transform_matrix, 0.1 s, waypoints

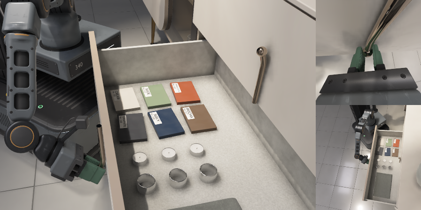R 531 -369 376, 72 41 -56, 66 -65 38, 21. Camera 920 -735 969, -41 68 -60, 85 53 1
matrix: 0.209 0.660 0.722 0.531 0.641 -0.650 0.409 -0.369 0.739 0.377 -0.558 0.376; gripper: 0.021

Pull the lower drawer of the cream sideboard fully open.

matrix: 0.221 0.648 0.729 0.527 0.636 -0.663 0.396 -0.374 0.740 0.376 -0.558 0.376; gripper: 0.061
